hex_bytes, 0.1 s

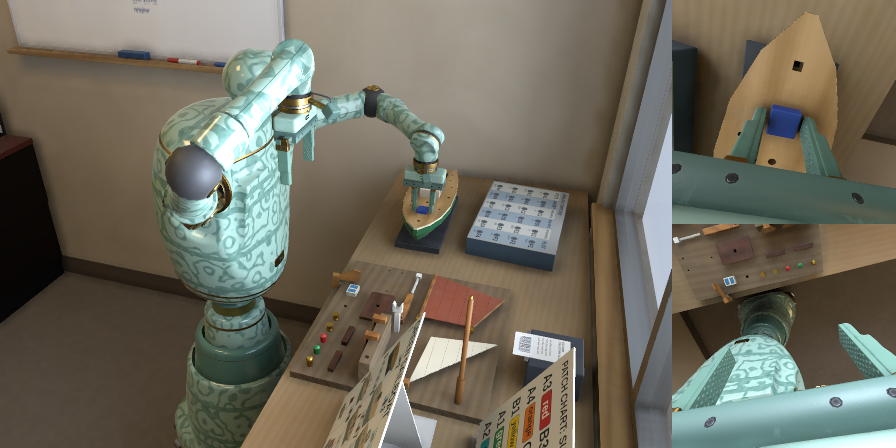R -82 522 1135, 0 100 0, -33 0 -95, 110. L 242 845 1551, 1 100 2, -95 0 32, 37. Base. Camera 1800, 0 50 87, 100 1 0

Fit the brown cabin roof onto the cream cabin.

8008008008008008000008007F97AB8008008009A1800800800
